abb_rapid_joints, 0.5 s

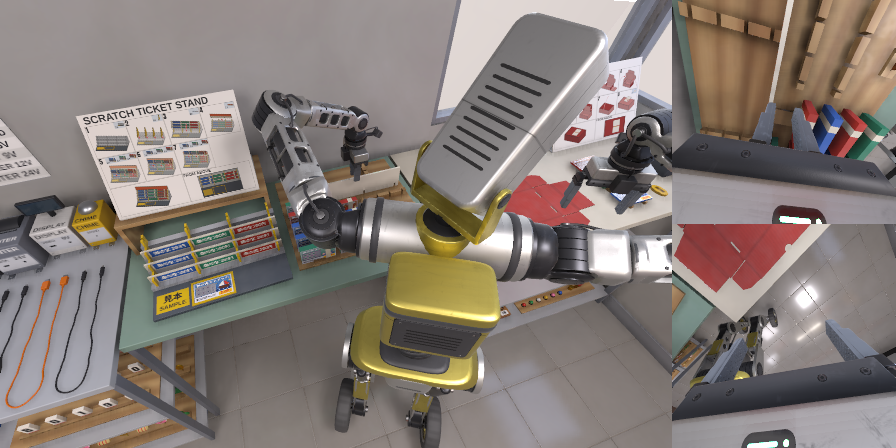R joints 25 104 -5 125 -67 99 -147, 286 -373 277, 0 0 -100, 0 -100 0, 110. L joints 116 37 -134 92 112 -64 161, 483 230 125, -1 0 -100, -87 -49 1, 24. Torso joints 456. Base. Camera -371 97 852, 64 16 -75, 20 -98 -3
T_ROB_R: MoveAbsJ [25.2,104.0,-4.9,124.8,-67.4,99.2,-147.0], vmax, fine, tool0;
T_ROB_R: g_MoveTo 110.0;
T_ROB_L: MoveAbsJ [116.2,36.9,-134.2,92.0,112.5,-63.6,160.8], vmax, fine, tool0;
T_ROB_L: g_MoveTo 24.3;
Set_torso [455.8];
Set_base [0.0,0.0,0.0];

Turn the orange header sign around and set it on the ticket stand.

T_ROB_R: MoveAbsJ [25.1,104.0,-4.8,124.8,-67.4,99.3,-147.0], vmax, fine, tool0;
T_ROB_L: MoveAbsJ [105.3,38.5,-126.2,86.0,105.2,-65.2,159.6], vmax, fine, tool0;
Set_base [0.1,0.0,0.0];
